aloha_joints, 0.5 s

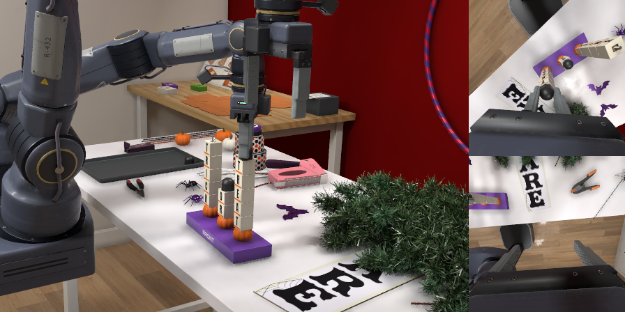R joints -1 1 -35 75 -16 93 -36, 321 -501 383, 0 0 -100, 0 -100 0, 110. L joints -32 80 66 41 -72 101 -155, 455 -232 226, 0 0 -100, 70 72 0, 27. Torso joints 583. Base. Camera -251 -1272 571, 53 80 -27, 84 -54 3
[-0.560, 1.398, 1.152, 0.707, -1.262, 1.765, -2.714, 0.25, -0.025, 0.017, -0.605, 1.307, -0.283, 1.621, -0.622, 1.00, 0.583, 0.000, 0.000, 0.000]

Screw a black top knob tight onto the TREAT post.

[-0.564, 1.398, 1.151, 0.697, -1.262, 1.769, -2.711, 0.35, -0.025, 0.017, -0.605, 1.307, -0.282, 1.620, -0.622, 1.00, 0.583, 0.000, 0.000, 0.000]
